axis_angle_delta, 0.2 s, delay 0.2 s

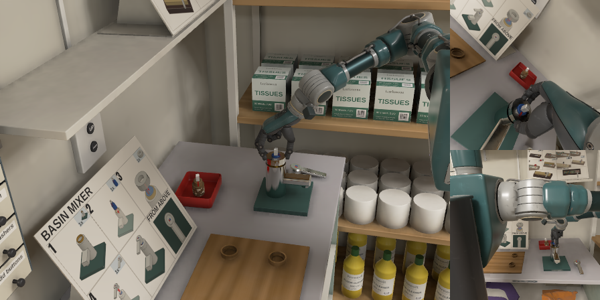R 470 -284 1020, -1 -1 -100, 99 16 -1, 44, tips 16 18 125, 24 78 125, 6 76 125, -10 43 56, -22 42 51. Base. Camera 210 979 1753, 27 -83 -48, -96 -28 -5

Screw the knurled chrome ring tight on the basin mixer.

position: 0.0 0.2 -0.2; rotation: 0.00 -0.02 -1.00 46.7; gripper: 2.9; thumb: 0.2 2.4 -0.6; index: -0.2 -1.6 -0.3; middle: 0.0 -1.1 -0.3; ring: 0.0 0.0 0.0; little: 0.0 0.0 0.0
base: 0.0 0.0 0.0
